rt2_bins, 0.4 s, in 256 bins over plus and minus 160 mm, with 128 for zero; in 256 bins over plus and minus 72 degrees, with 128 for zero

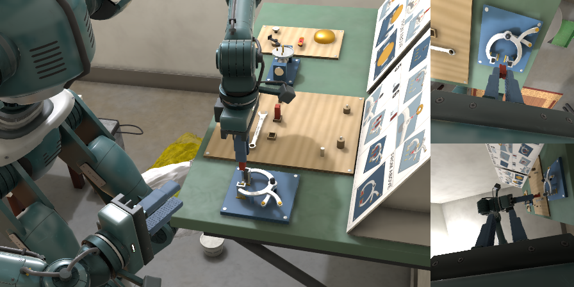R 488 -232 993, 22 97 1, 0 1 -100, 25. L 485 15 887, 0 -1 -100, 21 -98 1, 12. Base. Camera 892 -768 1641, -39 66 -64, 89 45 -8

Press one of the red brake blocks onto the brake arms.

0 128 128 128 128 128 128 196 129 118 121 128 128 127 255 128 128 128
